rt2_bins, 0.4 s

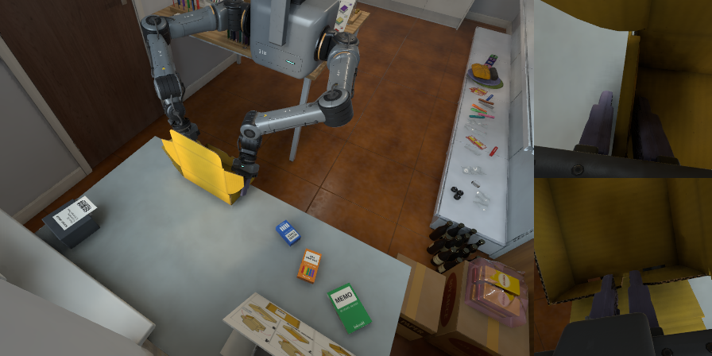R 542 -115 845, 3 31 -95, 100 -6 1, 16. L 573 127 803, 55 11 -83, -6 -98 -17, 24. Base. Camera 1094 488 1705, -55 -27 -79, -50 86 6

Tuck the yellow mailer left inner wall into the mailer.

0 128 128 130 128 128 128 207 128 127 134 116 128 127 190 128 128 128
